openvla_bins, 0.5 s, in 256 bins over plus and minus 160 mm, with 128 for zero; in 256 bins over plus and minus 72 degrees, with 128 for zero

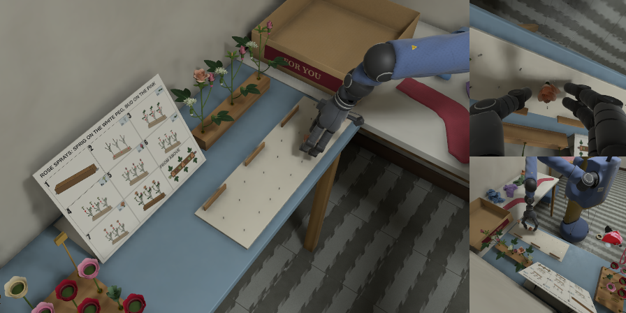R 226 -54 1485, -34 51 79, -30 74 -61, 58, tips 0 -41 176, 15 39 178, -15 39 178. Base. Camera 1183, 0 -62 -78

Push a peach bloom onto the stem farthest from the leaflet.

129 128 129 128 128 128 62 128 138 128 128 119 128 128 118 128 128 128 128
